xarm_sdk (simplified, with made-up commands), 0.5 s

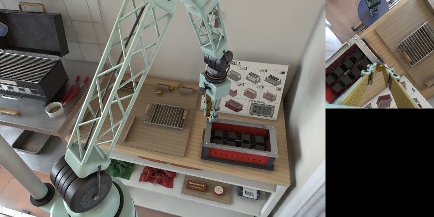R 637 -244 150, 0 1 -100, 60 80 1, 27. Base. Camera -176 -402 1054, 61 32 -72, 41 -91 -5
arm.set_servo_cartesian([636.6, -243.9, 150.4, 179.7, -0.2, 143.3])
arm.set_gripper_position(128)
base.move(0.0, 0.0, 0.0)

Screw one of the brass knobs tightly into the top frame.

arm.set_servo_cartesian([637.4, -243.4, 145.5, 179.7, -0.2, 143.3])
arm.set_gripper_position(0)
base.move(0.0, 0.2, 0.0)
